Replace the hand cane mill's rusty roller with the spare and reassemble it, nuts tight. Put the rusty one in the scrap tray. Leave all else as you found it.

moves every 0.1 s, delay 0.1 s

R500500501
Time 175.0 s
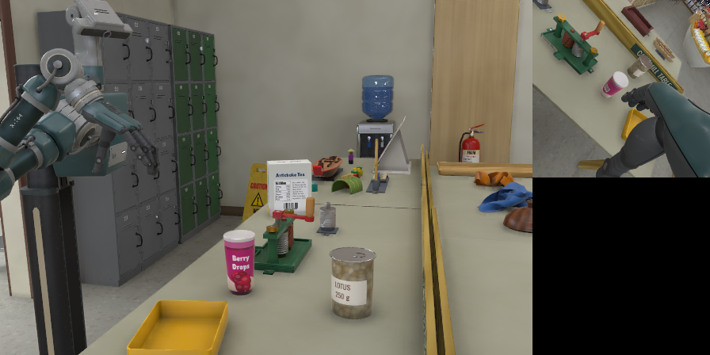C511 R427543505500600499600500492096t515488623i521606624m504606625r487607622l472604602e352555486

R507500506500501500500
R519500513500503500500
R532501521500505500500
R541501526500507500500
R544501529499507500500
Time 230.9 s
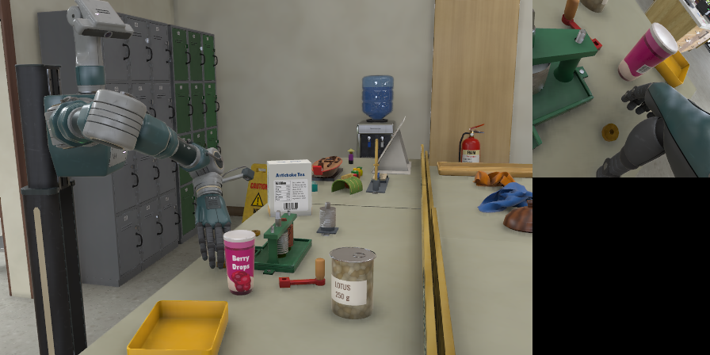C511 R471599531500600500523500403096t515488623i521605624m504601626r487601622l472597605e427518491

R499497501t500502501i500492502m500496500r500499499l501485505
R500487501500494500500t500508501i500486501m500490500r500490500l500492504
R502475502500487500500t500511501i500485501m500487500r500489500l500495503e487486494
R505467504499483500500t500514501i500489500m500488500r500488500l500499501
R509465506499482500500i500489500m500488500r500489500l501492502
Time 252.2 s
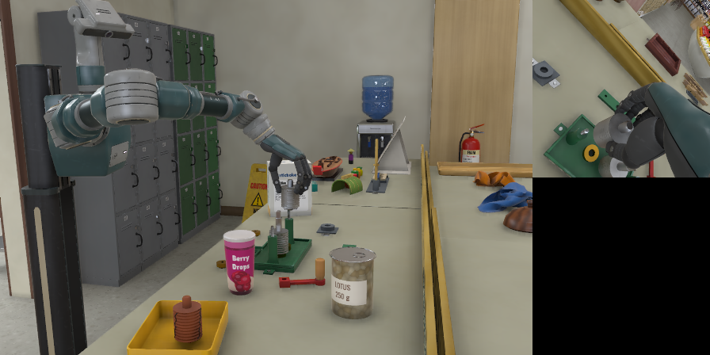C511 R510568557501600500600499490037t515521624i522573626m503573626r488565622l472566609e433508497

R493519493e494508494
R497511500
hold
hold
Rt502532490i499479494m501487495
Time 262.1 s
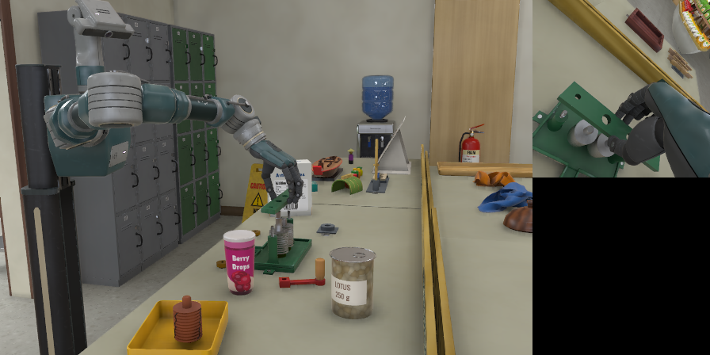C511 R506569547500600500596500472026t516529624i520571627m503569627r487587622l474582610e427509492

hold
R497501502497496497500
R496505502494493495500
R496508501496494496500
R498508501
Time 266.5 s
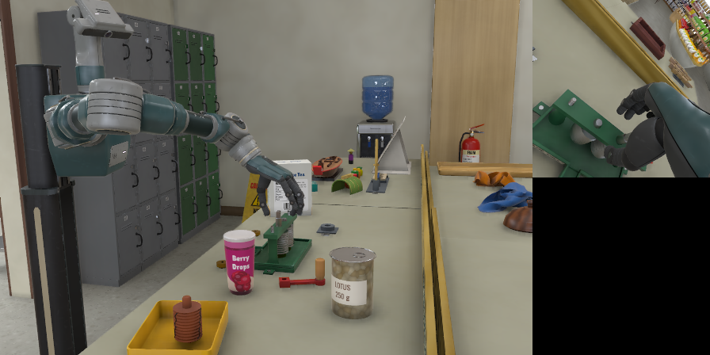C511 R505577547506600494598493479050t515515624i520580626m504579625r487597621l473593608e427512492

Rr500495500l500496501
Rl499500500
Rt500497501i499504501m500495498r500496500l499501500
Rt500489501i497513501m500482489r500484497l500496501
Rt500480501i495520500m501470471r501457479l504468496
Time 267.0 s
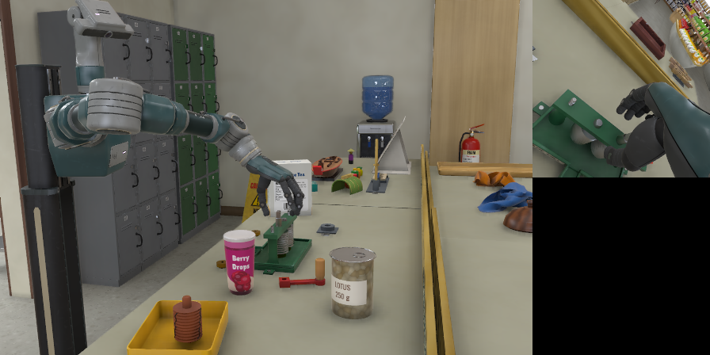C511 R505577547506600494598493479051t515513624i521581626m504577624r487591621l472588610e427512492

Rt500478499i495521498m502470458r502453459l507450474
Rt500483498i496514497m502484464r503467449l505459456
Ri498507498m501494478l502482458
Rr501498484l500499474
Rm500499496r500500496l501501492
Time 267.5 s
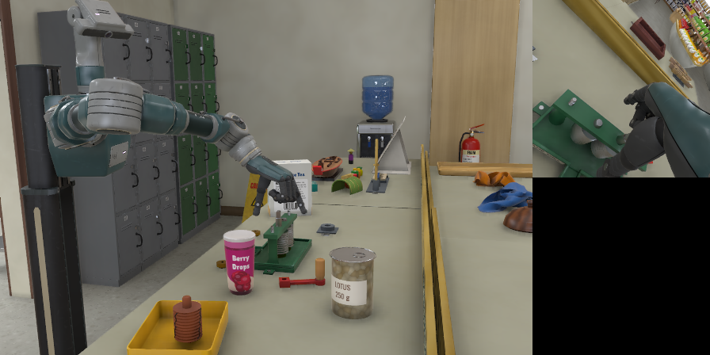C511 R505577547506600494598493479071t515488623i515605624m506544577r490541568l478538567e427512492

R499498503t500507502i500498501l501501495
R496491509t500513502i500492502
R493485519t500516501i500489502
R488491534501499501500i500488501l500500499
R484503546502499502500t500509499i500494499
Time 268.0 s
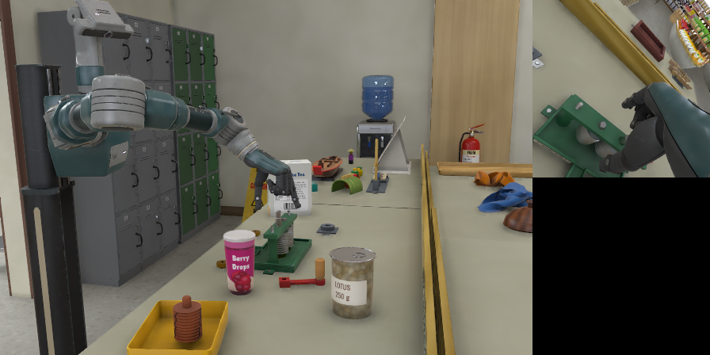C511 R503574553506600495598493479052t515502625i515594627m506544575r490541566l479539560e429511493

R482512551502499502500t500505500e528499524
R482517551t500506500i500495499e530502527
R482521550501499501500t500506500i500499500e530508529
R482525547502499502500t501519498i501486500m500500498r500500498l500500498e529513533
R484530542502499502500t500501500i500498500m500500499r500499500l501500500e526516532
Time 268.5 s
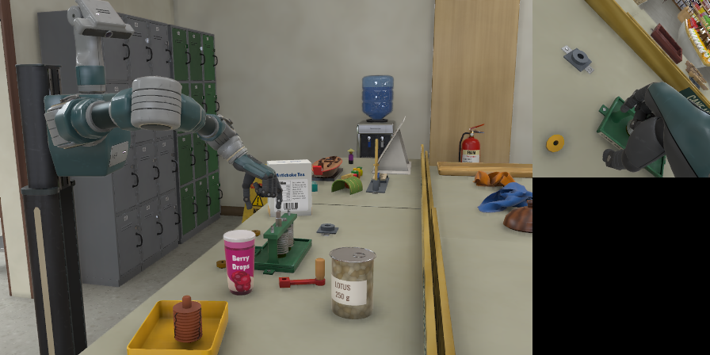C511 R493583581502600498598497481036t515514624i515586626m506544574r490541566l479539559e447513510

R487535535i500497499l500500501e522520527
R492533523501500501500m500500501r500500501l500500501
R495527512501500501500
R497515504
hold
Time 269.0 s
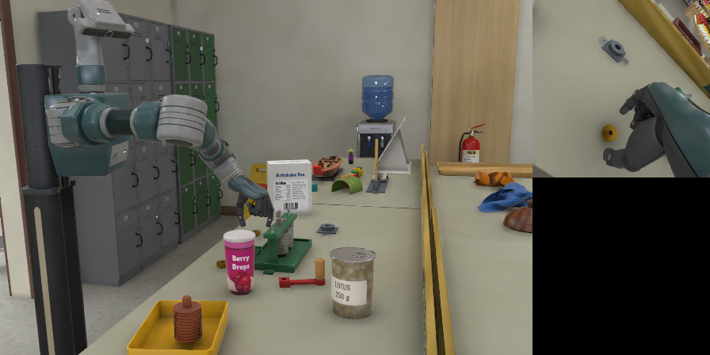C511 R489598592500600499598500482037t515511624i515583625m506544574r490540566l479539560e454521519

hold
hold
R500500501
R500502501500499500500t500507500i500494500
R499507500t500512500i500488500
R499510500500499500500t500513500i500488500
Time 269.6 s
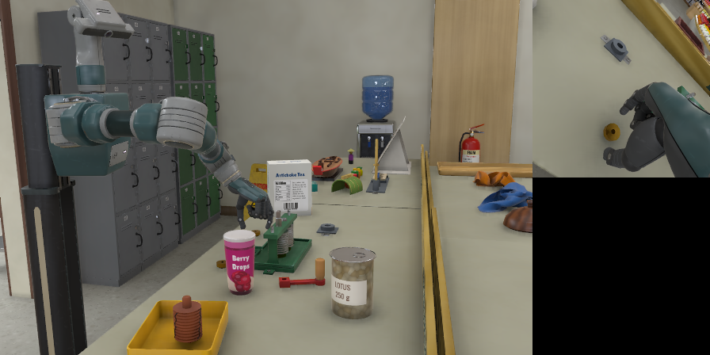C511 R489599592500600500598500482033t515514624i515580625m506544574r490540566l479539560e454522519

R500511500500499500500t500511500i500489500
R500508501500499500500t500510500i500489500
R499504501t500510500i500490500
Ri500492500
Rt501506498i501495498m500500499r500500499l500500499
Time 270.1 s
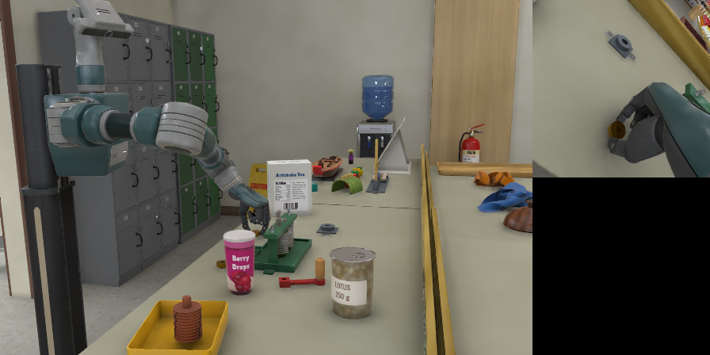C511 R489603592500600500599500484012t514527625i515565626m506544574r490540566l479539560e454525519

R500496500500499500500t502513495i502488495m500500497r500500497l501500497
R500486499500498500500t502519493i503482493e497487495
R504473495500495499500i503483494m500500497r500500497
R509465489499491500500t502519494i503482494m500500497r500500497l501500497
R515464481500488500500m500500497
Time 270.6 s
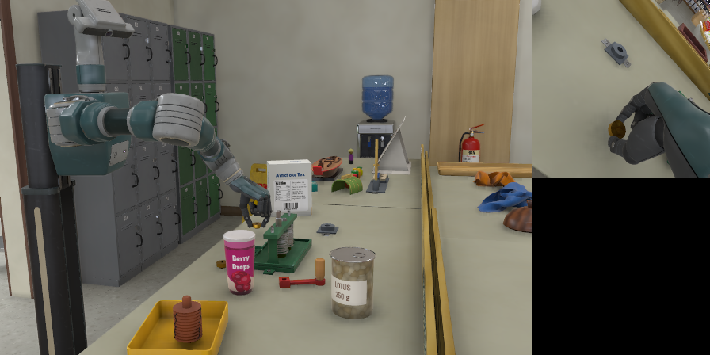C511 R491595590500600500599500489011t515529624i516565625m506544571r490540563l479539557e452520517

R520466476500486500500i502481494m500500497r500500497
R523469472500486500500m500500497r500500497l500500498
R525471472500487500500e476484477
R524473471500487500500m500500497r500501497l500501498
R523474472500487500500
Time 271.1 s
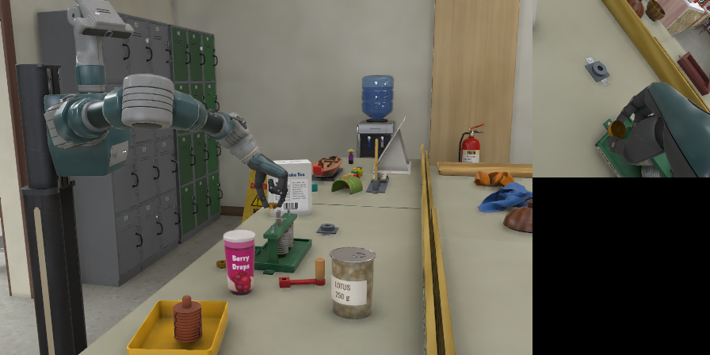C511 R503579576500600500599500514011t515529624i515564625m506544567r491540559l479539553e440510503

R521478475500489500500m500500497l500501499
R516483481500491500500
R510488488499494499500m500501498r499501499l500501499
hold
hold
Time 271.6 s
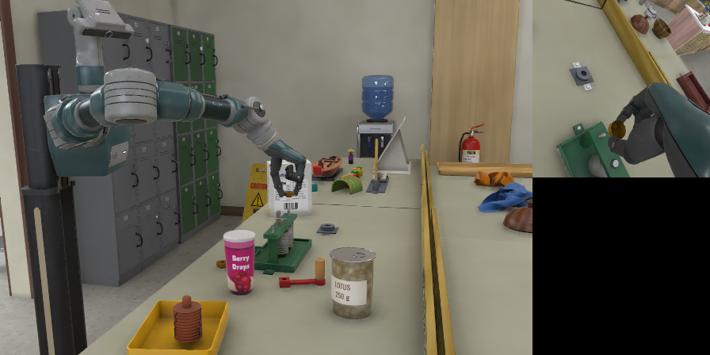C511 R512569565501600500595499530011t515529624i515564625m506544563r490541557l479541552e433508497

R499500502500500500500r500502499l500501499
hold
hold
R498501501
R497503501
R498505501
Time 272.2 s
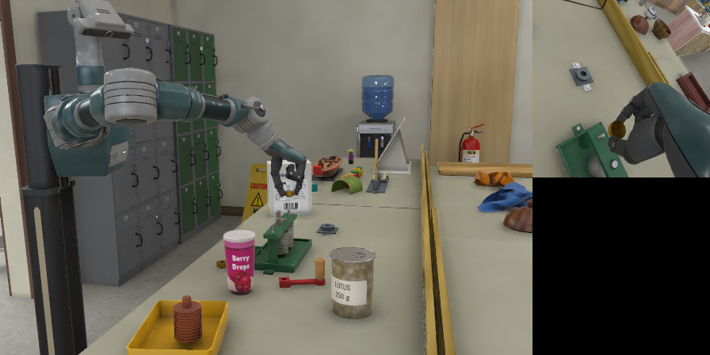C511 R512570565501600500595499530011t515529624i515564625m506545563r490543556l478542551e433508497

R499505501
R499505501
R499504501500500499500
R499505501
R499505501
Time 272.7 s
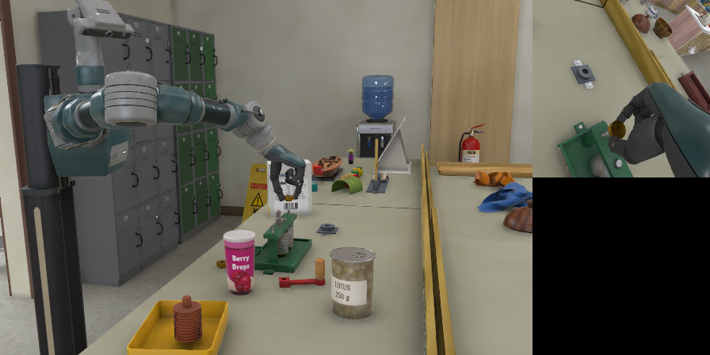C511 R511573565501600500595499530011t515529624i515564625m506545563r490543556l478542551e433509497

R499505501
R499504501
R499505501e501499501
R499505501
R499504502
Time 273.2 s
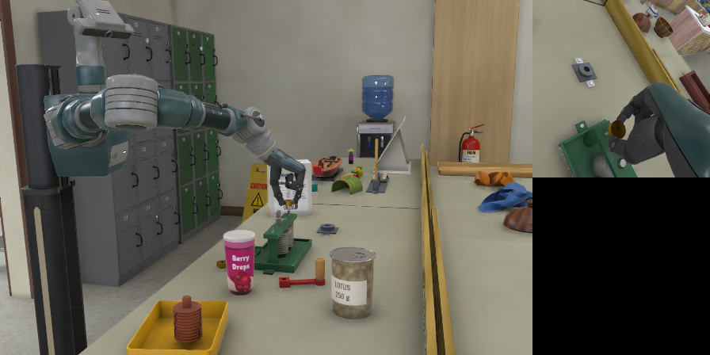C511 R511576565501600501595499530011t515529624i515564625m506545563r490543556l478542551e434510497

R499505501
R499505501
R499505501
R499504501
R499505501
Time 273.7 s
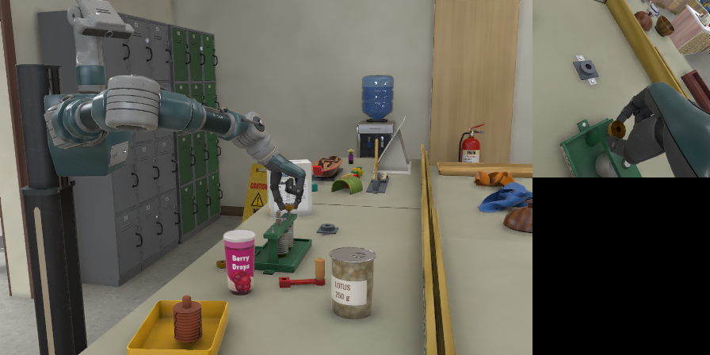C511 R511579565501600500595499530011t515529624i515564625m506545563r490543556l478542551e434511497

R499505501
R499505501t501519494
R499503501
hold
R499499501
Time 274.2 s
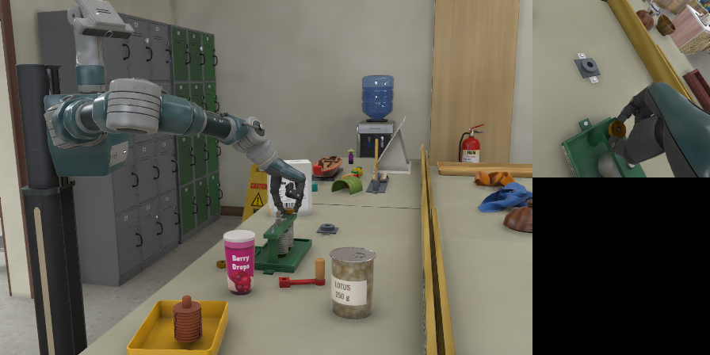C511 R511581565502600501595498530011t514529624i515565625m506545563r490543556l478542551e435512497

hold
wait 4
R499500501500510500500
R499500502500519500500
R499500502500523500500
R499500502500522500500
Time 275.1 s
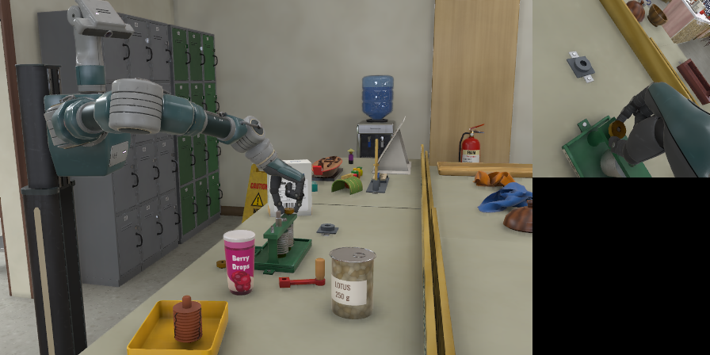C511 R511581565501600501599499512011t513529624i515565625m506545563r490543556l478542551e437513499

R499499502500514500500
R499499501
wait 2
R499500500t502509498i502490497
Rt499500500i500499500
R498500499t500499500i500501500
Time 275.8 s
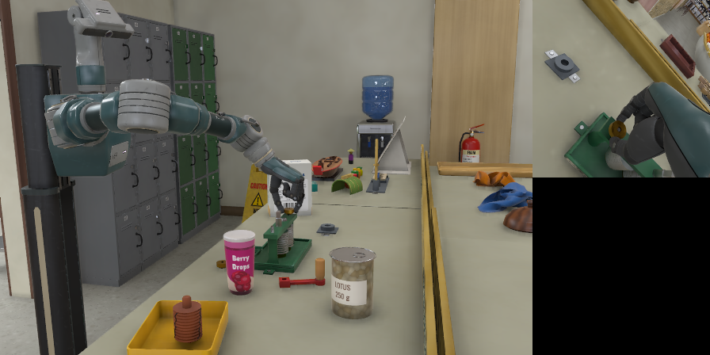C511 R511581565501600501600499496011t513529624i515565625m506545563r490543556l478542551e439513501

R497500499t500499500i500502500
R488500494499499501500t500498500i500502500e492497493
R479500489499497501500t500497500i500502500e484497486
R478500492500496501500t501492500i500503499m500499504r500499504l500498503
R481500499500496500500i501499499m500499506
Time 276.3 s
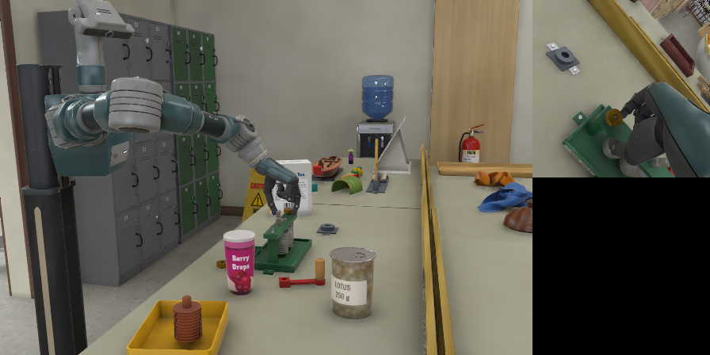C511 R506581562501600500600499498020t513526624i514576626m506545563r490543556l478542551e435512498

R487500509500495500500m500500507r500498507l501498506
R492500516500495500500t501498500m500500506r500500504l500500504
R497500520501495501500i502499500m500500506r500501503l501500503
R502500525501494501500m500499504r500500502l500500502
R509500519500494500500m500500502
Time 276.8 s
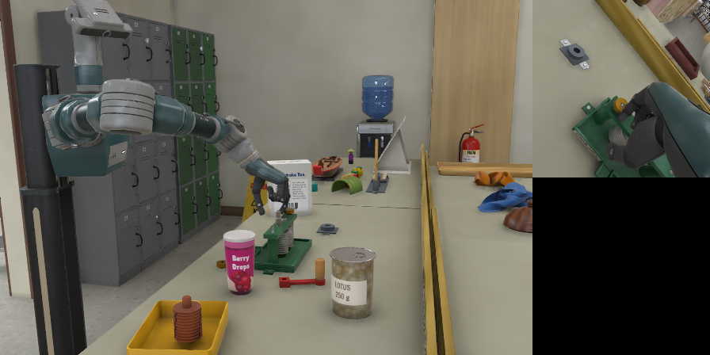C511 R501581565500600500600500504021t514520624i515567624m507544572r490542563l478540557e433512496

R513501505500495500500i500509501m500500501l500500502
R511500492500496500500i500507501r500499501
R507499486500496500500r500499501
R502500482500496500500r500499501l501499501e489498491
R497501481500496500500r500500501
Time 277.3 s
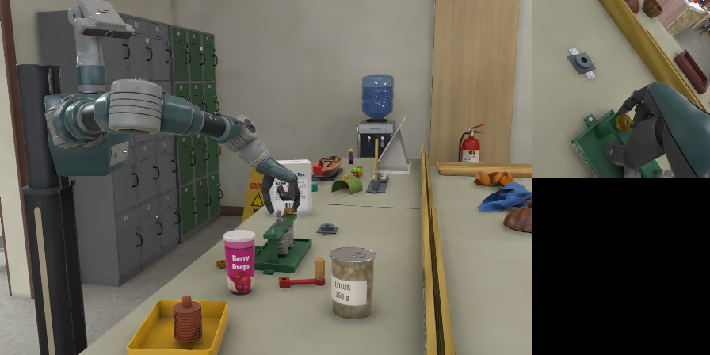C511 R507581566500600500599500514028t515520624i517581626m506543574r490540565l478540559e435513498

R491500487500496500500i499494500r500500501
R487500496500496500500i499492500
R486500506500496500500i500490499
R488500514500496500500i501490499
R493500521500495500500i502491499
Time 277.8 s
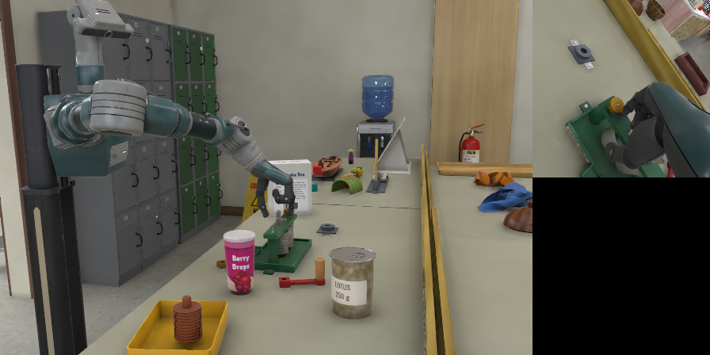C511 R503581560501600500598499519025t515519624i514575625m507543574r490540566l479539560e429513492

R498501525500494501500i502495500
R507501518500495501500
R512501506500496500500i500506502
R512500495500496500500i499507501
R511500489500496500500i499508501
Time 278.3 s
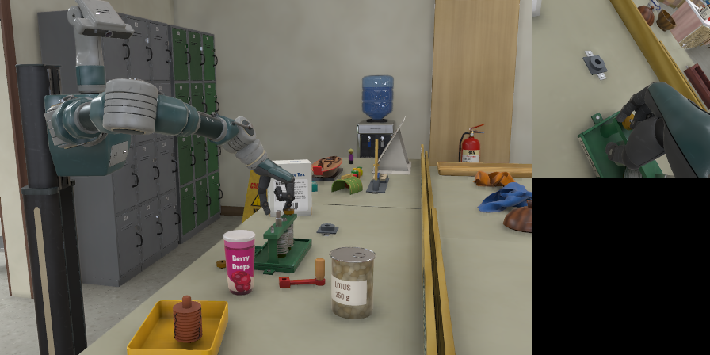C511 R505582568500600500596500528021t515520624i517568625m507543574r490540566l479539560e433513496

R515500491i498508501
R518500496i498504500
R511500503i498500500e508498507
R503499504i499499500e503497503
Ri500498500
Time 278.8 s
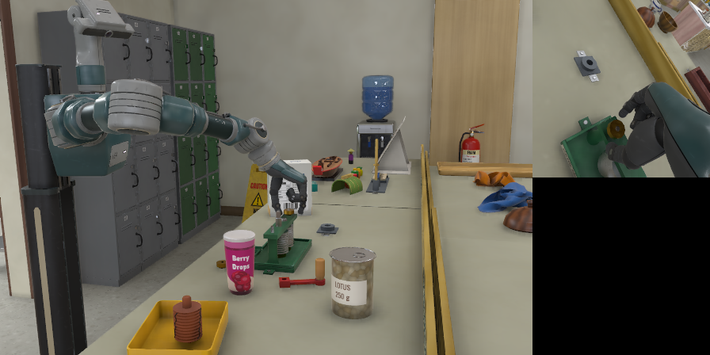C511 R512582565500600500596500530026t515520624i515577626m507543574r490540566l479539560e435513497

hold
R497499499
R490499491
R483499484i500499500
R482499486
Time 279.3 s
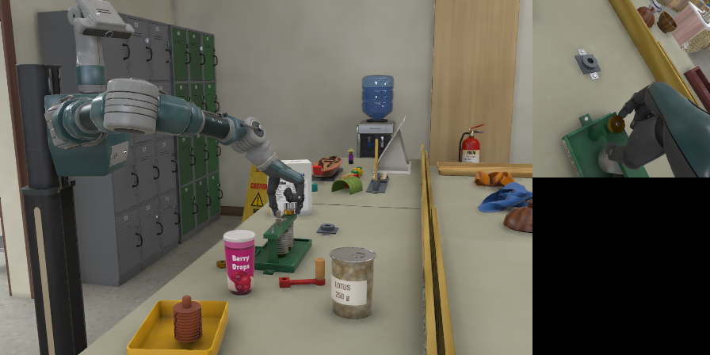C511 R508581562500600500596500530027t515519624i515578626m507543574r490540566l479539560e431513494

R483500494
R485500506i501493499
R487500515i502493499
R491501522i503493499
R495501527i502497500e512497509
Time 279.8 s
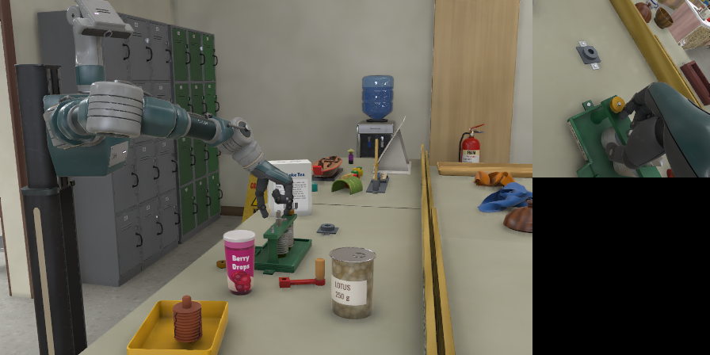C511 R502581560500600500596500528022t515519624i515569624m507543574r490540566l479539560e427513491

R498501521i501505501
R497501512i500506501
R502500508i499504500
R511499508
R517499505
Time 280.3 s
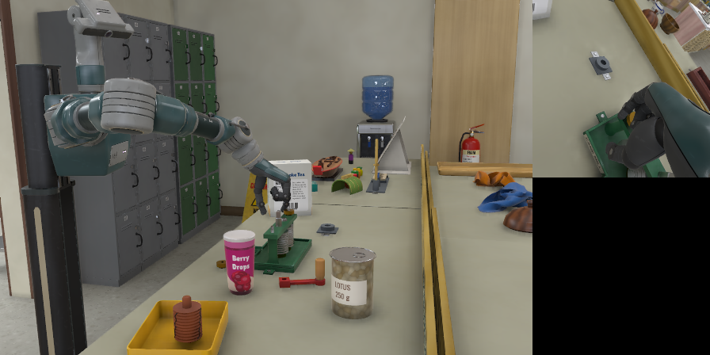C511 R503582569500600500596500530024t515520624i516573625m507543574r490540566l479539560e433512496

R519499499
R516499492
R513500488
R507500491
hold
